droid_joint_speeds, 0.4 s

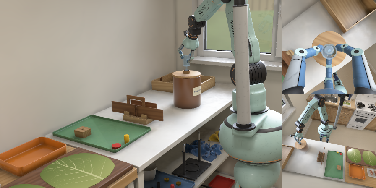R joints 32 7 111 0 29 125, 456 -285 297, 40 -28 -87, -86 -44 -25, 36, tips 0 -26 147, 24 14 146, -22 12 146. Torso joints 319. Base. Camera -484 1446 666, 57 -77 -29, -81 -59 -5

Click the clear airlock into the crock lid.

[0.00, 0.01, 0.02, 0.00, -0.03, 0.00, 0.86, 0.000, 0.000, 0.000, -0.002, 0.000, -0.002, 0.000, 0.002, 0.000, 0.000, 0.000, 0.000, 0.000]
